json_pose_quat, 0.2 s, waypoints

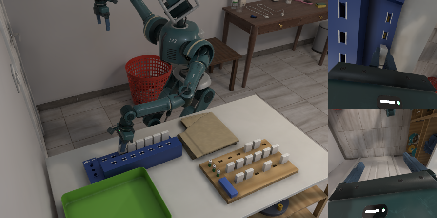R 381 -293 417, 0 0 -100, 0 100 0, 110. L 642 365 69, 23 -3 -97, -14 -99 0, 15. Base. Camera 1084 1367 1141, -45 -65 -61, -82 57 0
{"right": {"position": [0.381, -0.293, 0.417], "rotation": [0.000, 0.000, 1.000, 0.000], "gripper": 0.110}, "left": {"position": [0.642, 0.365, 0.069], "rotation": [0.006, 0.991, -0.069, 0.116], "gripper": 0.015}, "base": [0.000, 0.000, 0.000]}

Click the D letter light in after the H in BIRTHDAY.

{"left": {"position": [0.643, 0.366, 0.055], "rotation": [0.005, 0.991, -0.069, 0.116], "gripper": 0.000}}
